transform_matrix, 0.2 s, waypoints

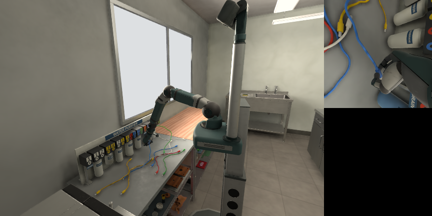R 622 -186 72, -4 -56 -83, 74 54 -40, 1, tips 18 36 106, 18 59 106, 7 45 63. Base. Camera -1 1002 768, 36 -90 -25, -93 -37 -4
matrix: -0.673 0.739 -0.041 0.622 0.630 0.543 -0.556 -0.186 -0.388 -0.400 -0.830 0.072; gripper: 0.001; thumb: 0.018 0.036 0.106; index: 0.018 0.059 0.106; middle: 0.007 0.045 0.063
base: 0.000 0.000 0.000

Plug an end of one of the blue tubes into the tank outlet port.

matrix: -0.770 0.638 -0.027 0.618 0.521 0.604 -0.603 -0.220 -0.368 -0.478 -0.797 0.090; gripper: 0.000; thumb: 0.021 0.055 0.094; index: 0.022 0.042 0.096
